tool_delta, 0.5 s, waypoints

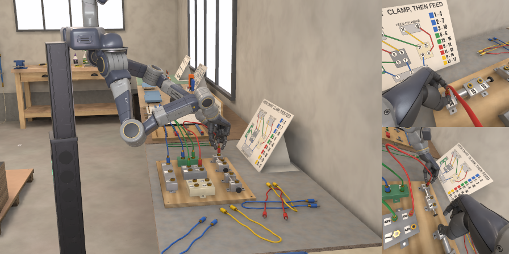R 99 492 1691, -5 100 5, 64 0 76, 13, tips 15 27 125, 15 67 125, 6 43 74, -10 41 66, -21 39 59. L 129 583 1910, -3 87 -49, -100 -7 -6, 6, tips 12 -32 124, 17 -62 126, 6 -46 62, -11 -43 55, -22 -42 50. Base. Camera 1524, 0 25 97, 100 1 0

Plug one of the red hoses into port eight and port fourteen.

R500500499500500500501t500499500i500500500m500500500r500500500l500500500 L508501493507451499494t503496500i499505499m500502512r501503511l501503509 B501500500
